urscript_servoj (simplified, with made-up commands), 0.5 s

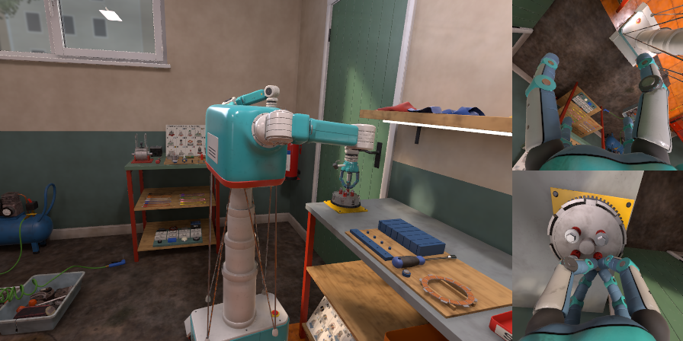R joints 82 27 -81 70 -92 79 -165, 523 -82 99, 0 0 -100, 72 70 0, 7, tips 0 -9 121, 9 0 121, 0 11 122, -10 0 122. L joints 52 93 -20 129 -65 106 -34, 299 363 330, 0 0 -100, 0 -100 0, 126, tips 0 73 123, 73 0 123, 0 -73 123, -73 0 123. Torso joints 470. Base. Camera -366 -1096 482, 36 90 -24, 93 -36 3
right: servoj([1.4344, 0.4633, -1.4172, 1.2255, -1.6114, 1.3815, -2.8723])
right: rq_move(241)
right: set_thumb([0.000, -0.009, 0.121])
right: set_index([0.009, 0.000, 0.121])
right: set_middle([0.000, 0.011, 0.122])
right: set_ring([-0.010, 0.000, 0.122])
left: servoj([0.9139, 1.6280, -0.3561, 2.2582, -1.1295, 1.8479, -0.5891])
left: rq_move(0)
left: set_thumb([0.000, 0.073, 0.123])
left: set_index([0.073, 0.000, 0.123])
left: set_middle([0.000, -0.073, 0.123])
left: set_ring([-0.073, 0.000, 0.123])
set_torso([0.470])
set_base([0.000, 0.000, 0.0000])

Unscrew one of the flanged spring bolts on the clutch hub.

right: servoj([1.4357, 0.4621, -1.4170, 1.2219, -1.6090, 1.3844, -2.8756])
right: rq_move(222)
right: set_thumb([0.000, -0.014, 0.123])
right: set_index([0.015, 0.000, 0.123])
right: set_middle([0.000, 0.015, 0.123])
right: set_ring([-0.015, 0.000, 0.123])
set_base([0.000, 0.000, -0.0001])
